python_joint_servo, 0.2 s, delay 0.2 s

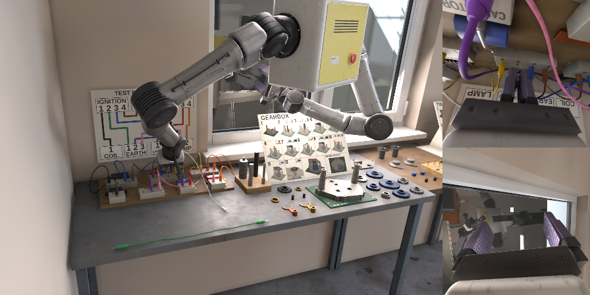R joints -33 6 -35 139 34 18 6, 283 -63 1185, 85 20 48, -52 38 76, 94. L joints 35 58 -85 100 19 -29 51, 431 300 837, 50 -25 -83, 44 90 0, 9. Torso joints 503. Base. Camera -616 1082 1411, 65 -67 -35, -71 -70 3
right.servo_j([-0.577, 0.106, -0.608, 2.424, 0.598, 0.315, 0.100])
right.gripper.move(0.094)
left.servo_j([0.615, 1.015, -1.487, 1.746, 0.324, -0.507, 0.892])
left.gripper.move(0.009)
torso.move(0.503)
base.move(0.000, 0.000, 0.000)

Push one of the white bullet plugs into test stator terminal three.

left.servo_j([0.603, 0.998, -1.482, 1.718, 0.314, -0.507, 0.897])
left.gripper.move(0.000)
